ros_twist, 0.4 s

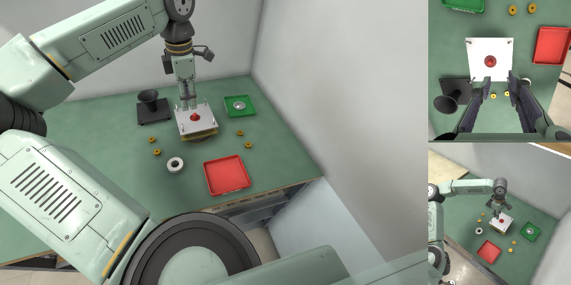R 668 -54 181, -1 0 -100, -100 -4 1, 34. Base. Head -15 52. Camera 229 -20 519, 60 -16 -79, -26 -96 0

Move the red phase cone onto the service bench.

twist: {linear: {x: 0.051, y: -0.038, z: -0.097}, angular: {x: 0.00, y: 0.00, z: 0.00}}
gripper: {position: 0.034}
cmd_vel: {linear: {x: 0.000, y: 0.000}, angular: {z: 0.000}}
head: {pan: 0.00, tilt: 0.00}
